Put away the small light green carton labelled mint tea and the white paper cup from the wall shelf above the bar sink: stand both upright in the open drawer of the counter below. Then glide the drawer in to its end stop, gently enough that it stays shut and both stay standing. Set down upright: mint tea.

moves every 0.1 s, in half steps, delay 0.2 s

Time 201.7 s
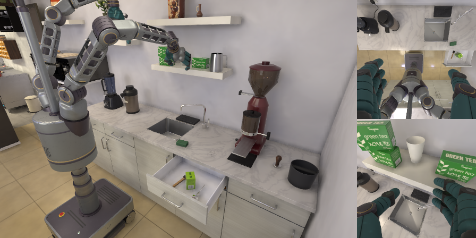C526 R498563664514560579599500483107t500431732i537567735m500566735r463566735e406502517 L375520662500600501581501441201t500620732i537383734m500383734r463383734e279478629

R515438588504498498500
R515452570
R510464549
R504478525
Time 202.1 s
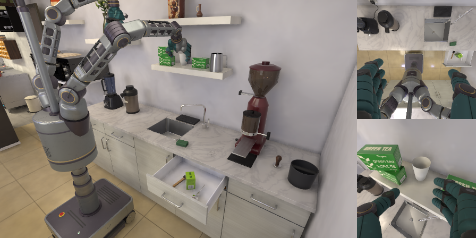C526 R500551682509560579599501488107t500431732i537567735m500566735r463566735e415508533 L376520663500600501581501441201t500620732i537383734m500383734r463383734e279478628

hold
hold
hold
hold
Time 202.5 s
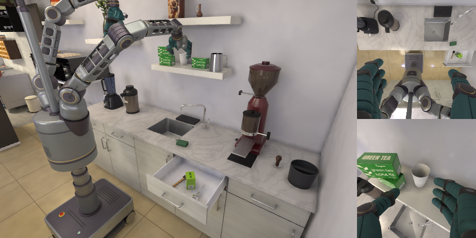C526 R501548686510559580599500487107t500431732i537567735m500566735r463566735e415508536 L375520662500600501581501441201t500620732i537383734m500383734r463383734e279478628

R497496500
R497496506t500504500i500496500m500496500r500496500
R499498516t500505500i500495500m500495500r500495500
R503502527500502500500
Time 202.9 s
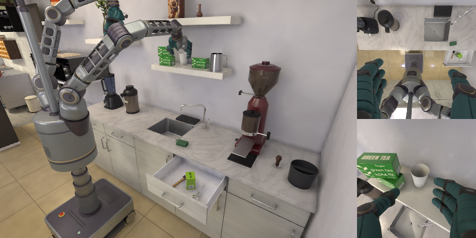C526 R501548686511559580599500487107t500431732i537566735m500566735r463566735e415508536 L375520662499600501581501441201t500620732i537383734m500383734r463383734e279478629

R506506535t500505500i500495500m500496500r500496500
R507506544500504500500t500503500i500499500m500499500r500499500
R508506545t500501500i500499500m500499500r500499500e519526541
R510506546501506499500t500502500i500499500m500499500r500499500e519526541
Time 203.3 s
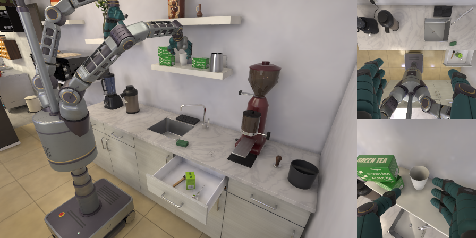C526 R503550693511559580599501486096t500436732i537561735m500561735r463561735e418511542 L376520662500600501581501441201t500620732i537383734m500383734r463383734e279478629

R511508548t500504499i500497499m500497499r500497499
R510510549t500501500i500499500m500499500r500499500
R511514550
R512516546
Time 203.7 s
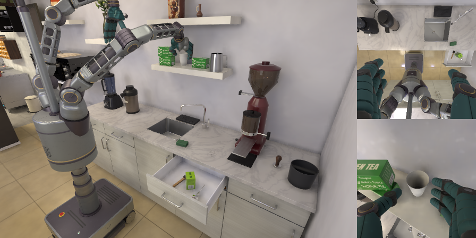C526 R506553703512559580599501484092t500439732i537559735m500559734r463559734e421516551 L375520662500600501581501441201t500620732i537383734m500383734r463383734e279477628

R509514541
R504508528
R499500513
hold
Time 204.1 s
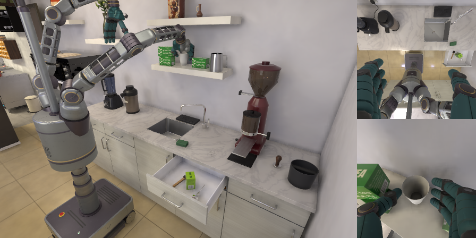C526 R509556711512559580599501484094t500438732i537560735m500560735r463560735e424522560 L376520663500600501581501441201t500620732i537383734m500383734r463383734e279477628

hold
hold
hold
R496498502
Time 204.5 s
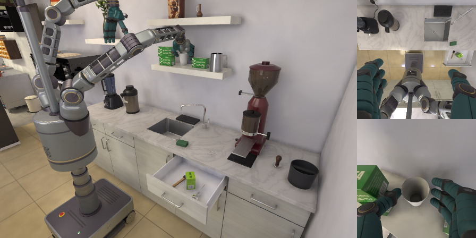C526 R509556712513558580599500484094t500438732i537560735m500560735r463560735e423521560 L375520662500600501581501441201t500620732i537383734m500383734r463383734e279477628

R494498500
hold
hold
hold
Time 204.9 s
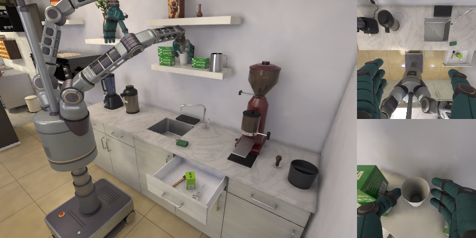C526 R509557712513559580599500484094t500438732i537560735m500560735r463560735e423521560 L376520663499600500581501441201t500620732i537383734m500383734r463383734e279478628

hold
R496496502t500502500i500498500m500498500r500498500
R495498503t500507500i500492500m500493500r500493500
R496498504t500512500i500488500m500488500r500488500
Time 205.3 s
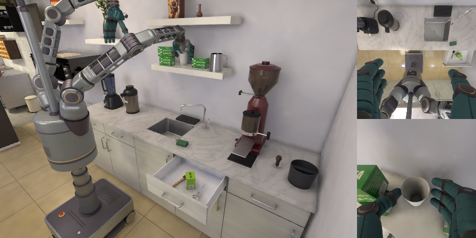C526 R509556712513558580599500484094t500438732i537560735m500560735r463559735e423521560 L375520662500600501581501441201t500620732i537383734m500383734r463383734e279477628

Rt500502500i500499500m500499500r500499500
R496498502t500505499i500498499m500498499r500498499
R496498502t500503500i500496500m500496500r500496500
R497498503t500502500i500497500m500498500r500498500
